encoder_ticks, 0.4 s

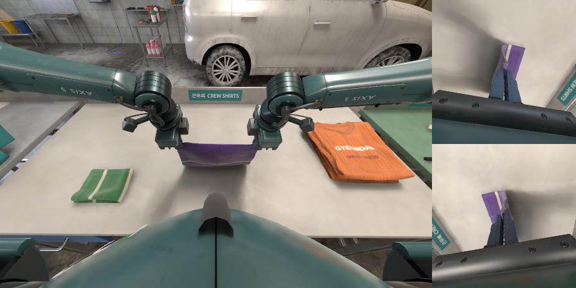R joints 107 40 -108 122 -99 74 -8, 424 -127 1044, 27 0 -96, -96 -1 -27, 4. L joints 112 36 -114 120 -96 70 -5, 425 117 1046, 27 0 -96, 96 1 27, 4. Torso joints 466. Base. Head 0 48. Camera 108 0 1393, 67 0 -74, 0 -100 0
3266,2499,815,3431,927,2893,1961,4,3326,2454,754,3418,959,2848,1995,4,466,0,0,2048,2048,2593

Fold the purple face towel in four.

3252,2505,784,3497,903,2881,2027,0,3300,2461,738,3485,927,2843,2056,0,467,0,0,2048,2046,2593
